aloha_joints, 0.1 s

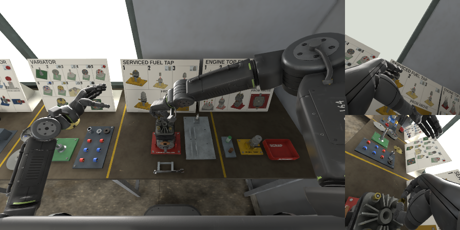R joints 101 17 -123 100 76 -24 29, 478 57 185, 0 -1 -100, 42 91 -1, 3, tips 16 28 89, 15 51 91, 5 36 59, -8 33 54, -18 34 48. L joints -7 34 14 117 84 -37 32, 504 256 298, 38 -90 -22, -92 -35 -17, 81, tips 13 10 103, 18 -89 104, 3 -89 105, -11 -90 102, -24 -88 86. Torso joints 812. Base. Head 0 53. Camera 128 1 674, 60 0 -80, 0 -100 0
[-0.118, 0.594, 0.239, 2.038, 1.475, -0.647, 0.562, 1.00, 0.013, 0.010, 0.103, 0.018, -0.089, 0.104, 0.003, -0.089, 0.105, -0.011, -0.090, 0.102, -0.024, -0.088, 0.086, 1.756, 0.297, -2.149, 1.749, 1.323, -0.425, 0.505, 0.04, 0.016, 0.028, 0.089, 0.015, 0.051, 0.091, 0.005, 0.036, 0.059, -0.008, 0.033, 0.054, -0.018, 0.034, 0.048, 0.812, 0.000, 0.000, 0.000, -0.001, 0.921]

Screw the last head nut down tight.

[-0.118, 0.594, 0.239, 2.038, 1.475, -0.647, 0.562, 1.00, 0.013, 0.010, 0.103, 0.018, -0.089, 0.104, 0.003, -0.089, 0.105, -0.011, -0.090, 0.102, -0.024, -0.088, 0.086, 1.756, 0.297, -2.149, 1.748, 1.322, -0.425, 0.506, 0.07, 0.011, 0.026, 0.089, 0.019, 0.052, 0.091, 0.005, 0.036, 0.059, -0.008, 0.033, 0.054, -0.018, 0.034, 0.048, 0.812, 0.000, 0.000, 0.000, -0.002, 0.921]
